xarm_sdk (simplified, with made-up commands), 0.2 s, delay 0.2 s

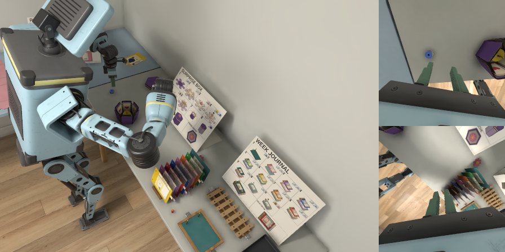R 364 -331 314, 0 0 -100, 87 -50 0, 13. L 370 227 126, 1 -2 -100, -30 -95 2, 43. Base. Camera -120 -1046 1267, 46 49 -74, 82 -56 13
right.set_servo_cartesian([364.2, -331.4, 313.8, 180.0, -0.1, 60.0])
right.set_gripper_position(102)
left.set_servo_cartesian([369.5, 227.3, 125.8, 179.1, -0.7, -17.5])
left.set_gripper_position(331)
base.move(0.0, 0.0, 0.0)

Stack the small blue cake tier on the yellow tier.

right.set_servo_cartesian([364.4, -331.9, 312.8, 180.1, 0.1, 59.9])
left.set_servo_cartesian([371.3, 272.8, 87.1, 179.3, -0.3, -0.2])
base.move(-0.1, -0.1, 0.0)
